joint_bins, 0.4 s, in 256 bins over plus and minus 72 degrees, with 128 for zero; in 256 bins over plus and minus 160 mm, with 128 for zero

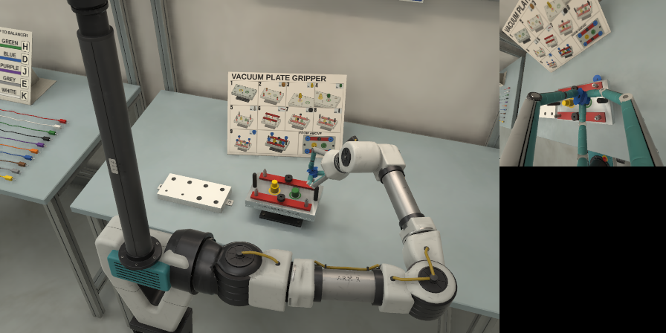R joints 89 83 -77 111 -76 58 -24, 551 -263 195, 48 45 -75, -47 -59 -66, 19, tips 0 -17 198, 13 7 198, -14 8 198. Torso joints 316. Base. Camera -538 -441 1246, 69 24 -68, 31 -95 -2

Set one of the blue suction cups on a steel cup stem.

117 146 113 140 160 89 90 7 128 128 128 128 128 128 128 128 128 128 128 128 128
